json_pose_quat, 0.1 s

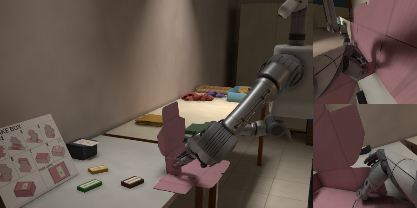R 587 -99 815, 15 88 -45, 96 -2 27, 91, tips 10 -4 132, 25 104 136, 6 104 135, -12 105 132. L 502 136 832, 78 2 -63, 9 99 14, 0, tips 18 -46 132, 24 -59 134, 6 -58 133, -12 -55 130. Base. Camera -40 1653 1429, 38 -90 -19, -92 -40 2
{"right": {"position": [0.587, -0.099, 0.815], "rotation": [0.272, -0.559, -0.644, -0.446], "gripper": 0.091, "thumb": [0.010, -0.004, 0.132], "index": [0.025, 0.104, 0.136], "middle": [0.006, 0.104, 0.135], "ring": [-0.012, 0.105, 0.132]}, "left": {"position": [0.502, 0.136, 0.832], "rotation": [0.428, 0.068, 0.900, 0.044], "gripper": 0.000, "thumb": [0.018, -0.046, 0.132], "index": [0.024, -0.059, 0.134], "middle": [0.006, -0.058, 0.133], "ring": [-0.012, -0.055, 0.130]}, "base": [0.000, 0.000, 0.000]}

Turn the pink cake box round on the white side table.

{"right": {"position": [0.588, -0.097, 0.809], "rotation": [0.258, -0.550, -0.653, -0.452], "gripper": 0.101, "thumb": [0.009, -0.014, 0.129], "ring": [-0.012, 0.104, 0.132]}, "left": {"position": [0.503, 0.138, 0.830], "rotation": [0.436, 0.073, 0.896, 0.045], "thumb": [0.021, -0.076, 0.114], "index": [0.020, -0.036, 0.121], "middle": [0.006, -0.054, 0.131], "ring": [-0.012, -0.056, 0.130]}}
